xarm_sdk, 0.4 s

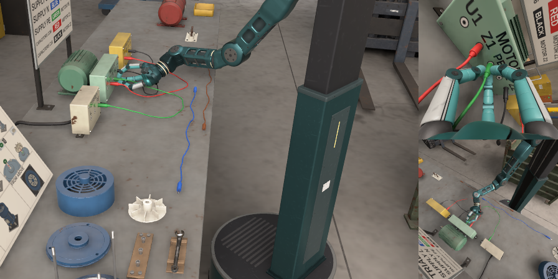R 627 292 51, 72 65 -24, 67 -57 48, 6, tips 0 -14 151, 11 6 150, -6 4 151. Base. Camera -840 1387 815, 58 -65 -49, -72 -69 5
arm.set_servo_cartesian([627.3, 292.0, 50.5, 116.8, -57.3, 108.7])
arm.set_gripper_position(33)
arm.move_thumb(0.0, -14.0, 151.0)
arm.move_index(10.6, 6.1, 150.4)
arm.move_middle(-6.1, 3.5, 151.0)
base.move(0.0, 0.0, 0.0)

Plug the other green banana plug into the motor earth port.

arm.set_servo_cartesian([641.4, 306.0, 51.5, 116.7, -57.1, 108.6])
arm.set_gripper_position(92)
arm.move_thumb(0.0, 7.7, 138.3)
arm.move_index(-16.1, -8.7, 130.8)
arm.move_middle(20.4, -12.2, 128.5)
